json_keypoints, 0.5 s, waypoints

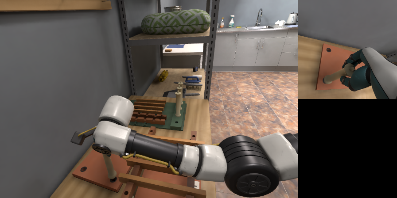R 697 -261 176, 2 -1 -100, 82 -58 2, 13, tips 16 31 124, 24 62 126, 6 56 125, -10 43 56, -22 42 51. Base. Camera 441 99 583, 20 -86 -47, -98 -19 -9
{"arm": {"points": [695.3, -260.4, 296.0, 683.7, -251.9, 175.7, 710.5, -270.8, 176.3], "thumb": [15.5, 31.2, 124.2], "index": [23.5, 62.3, 125.5], "middle": [6.4, 55.8, 124.9], "ring": [-10.2, 42.6, 55.7], "little": [-21.7, 41.5, 51.0]}, "base": [0.0, 0.0, 0.000]}

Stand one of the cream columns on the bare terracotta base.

{"arm": {"points": [692.7, -259.8, 277.0, 687.9, -255.2, 156.7, 704.3, -266.8, 157.3], "thumb": [16.1, 45.9, 120.6], "index": [22.5, 53.2, 123.8], "middle": [6.0, 49.9, 121.9], "ring": [-10.6, 42.1, 56.1], "little": [-21.3, 41.5, 51.0]}, "base": [0.0, -0.2, 0.000]}
